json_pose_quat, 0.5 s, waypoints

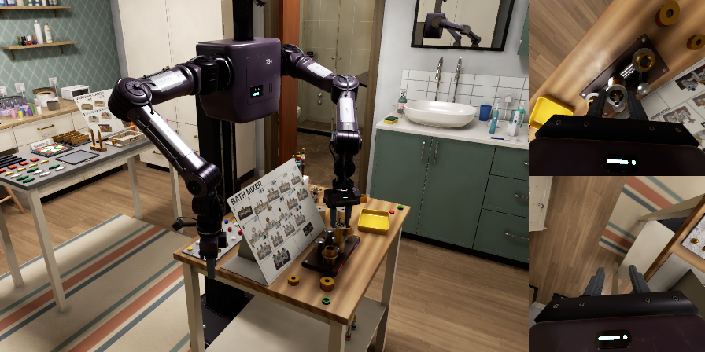R 325 -470 112, 0 0 -100, -66 75 0, 45. L 499 -39 129, 0 0 -100, -63 -78 0, 39. Base. Camera 1047 -1119 814, -58 71 -40, 78 63 -1
{"right": {"position": [0.325, -0.470, 0.112], "rotation": [0.001, -0.352, 0.936, -0.001], "gripper": 0.045}, "left": {"position": [0.499, -0.039, 0.129], "rotation": [0.001, -0.943, 0.331, 0.000], "gripper": 0.039}, "base": [0.000, 0.000, 0.000]}

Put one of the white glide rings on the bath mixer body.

{"left": {"position": [0.499, -0.039, 0.121], "gripper": 0.035}}
